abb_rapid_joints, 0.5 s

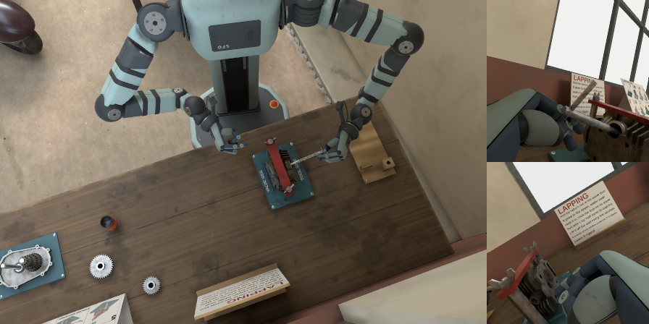R joints 50 45 57 131 -67 25 -70, 379 -14 100, 28 94 -17, 96 -29 -1, 0, tips 17 37 67, 15 40 104, 5 37 62, -8 34 55. L joints 89 65 24 105 -63 -13 -44, 453 209 107, 19 -93 -30, -92 -7 -38, 0, tips 13 -52 97, 19 -36 103, 4 -25 95, -9 -37 46. Torso joints 770. Base. Camera 834 -45 1335, -31 2 -95, 13 99 -2
T_ROB_R: MoveAbsJ [49.9,44.6,57.1,130.9,-67.3,25.2,-69.7], vmax, fine, tool0;
T_ROB_R: g_MoveTo 0.0;
T_ROB_R: Set_thumb [17.4,37.2,67.3];
T_ROB_R: Set_index [14.7,40.1,104.2];
T_ROB_R: Set_middle [5.1,36.8,62.1];
T_ROB_R: Set_ring [-8.1,34.1,55.3];
T_ROB_L: MoveAbsJ [88.8,64.8,23.6,105.3,-62.6,-12.8,-44.0], vmax, fine, tool0;
T_ROB_L: g_MoveTo 0.0;
T_ROB_L: Set_thumb [12.6,-51.9,97.0];
T_ROB_L: Set_index [18.6,-36.4,103.0];
T_ROB_L: Set_middle [3.6,-25.2,95.2];
T_ROB_L: Set_ring [-8.6,-36.8,46.3];
Set_torso [770.5];
Set_base [0.0,0.0,0.0];

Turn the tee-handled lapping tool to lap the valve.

T_ROB_R: MoveAbsJ [49.8,44.6,57.1,130.9,-67.4,25.1,-69.8], vmax, fine, tool0;
T_ROB_R: Set_thumb [17.8,37.0,67.5];
T_ROB_R: Set_index [14.9,39.5,104.0];
T_ROB_R: Set_middle [5.2,36.8,62.0];
T_ROB_R: Set_ring [-8.1,34.1,55.2];
T_ROB_L: MoveAbsJ [86.4,62.7,25.0,104.0,-64.9,-12.3,-45.0], vmax, fine, tool0;
T_ROB_L: Set_thumb [19.5,-72.0,81.7];
T_ROB_L: Set_index [14.1,-21.2,94.0];
T_ROB_L: Set_middle [3.3,-23.4,93.8];
T_ROB_L: Set_ring [-8.5,-36.3,46.7];
Set_base [0.1,0.2,0.1];
